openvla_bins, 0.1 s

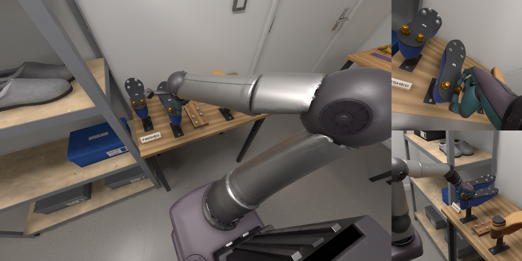R -75 -90 650, 1 62 79, -15 -78 61, 12, tips 18 28 106, 19 66 108, 7 43 68, -10 40 60, -21 40 54. Base. Camera 627, 0 -61 -79

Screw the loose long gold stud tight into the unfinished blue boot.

128 128 128 128 106 99 33 128 128 128 128 128 128 128 128 128 128 128 128 128 128 128 128 128 128
